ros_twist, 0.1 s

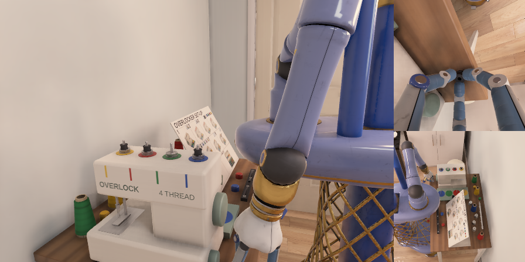R 153 375 18, 26 0 -96, -55 82 -15, 13, tips 0 -14 146, 13 7 146, -13 7 146. Base. Camera 88 794 414, 33 -91 -23, -94 -33 -4

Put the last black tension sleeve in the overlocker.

twist: {linear: {x: -0.007, y: 0.000, z: -0.002}, angular: {x: 0.00, y: 0.00, z: 0.00}}
gripper: {position: 0.000}
thumb: {thumb_x: 0.000, thumb_y: 0.000, thumb_z: 0.000}
index: {index_x: 0.000, index_y: 0.000, index_z: 0.000}
middle: {middle_x: 0.000, middle_y: 0.000, middle_z: 0.000}
cmd_vel: {linear: {x: 0.000, y: 0.000}, angular: {z: 0.00}}
